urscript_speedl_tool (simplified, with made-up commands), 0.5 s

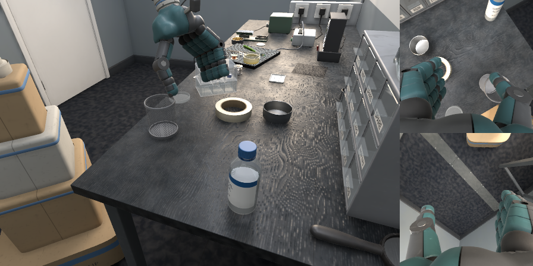R -634 106 42, 0 100 0, 92 0 40, 156, tips 0 -96 181, 43 93 184, 14 93 184, -14 93 184, -43 93 184. L -24 259 616, 31 88 -35, -77 2 -64, 114, tips 0 72 180, 43 -68 184, 14 -68 184, -14 -68 184, -43 -68 184. Camera 402, -2 58 82, 100 3 0

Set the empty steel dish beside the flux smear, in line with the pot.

right: speedl(in_tool([0.001, 0.000, 0.000, 0.00, 0.00, 0.00]), a=5)
right: rq_move(0)
right: set_thumb([0.000, 0.000, 0.000])
right: set_index([0.000, 0.000, 0.000])
right: set_middle([0.000, 0.000, 0.000])
right: set_ring([0.000, 0.000, 0.000])
right: set_little([0.000, 0.000, 0.000])
left: speedl(in_tool([0.089, -0.197, 0.094, 0.26, -0.16, -0.34]), a=5)
left: rq_move(67)
left: set_thumb([0.000, 0.000, 0.000])
left: set_index([0.000, 0.000, 0.000])
left: set_middle([0.000, 0.000, 0.000])
left: set_ring([0.000, 0.000, 0.000])
left: set_little([0.000, 0.000, 0.000])
